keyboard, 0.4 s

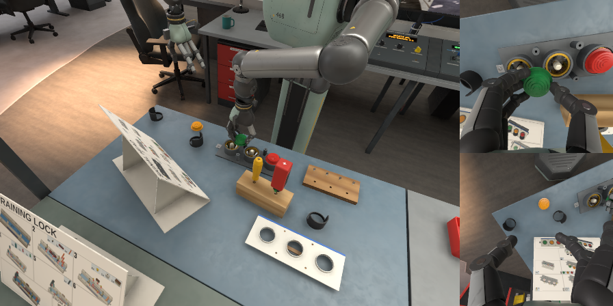R -180 442 899, 0 100 -1, 72 0 -69, 65, tips 0 -42 145, 23 102 129, 0 40 147, -23 102 129. L 58 648 694, 0 100 1, 79 1 -62, 42, tips 0 31 145, 23 -18 147, 0 -29 147, -23 -18 147. Base. Camera 759, 2 73 68, 100 -2 0

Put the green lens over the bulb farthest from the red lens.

R> x1 L> a29 f29 w23 e2 x15
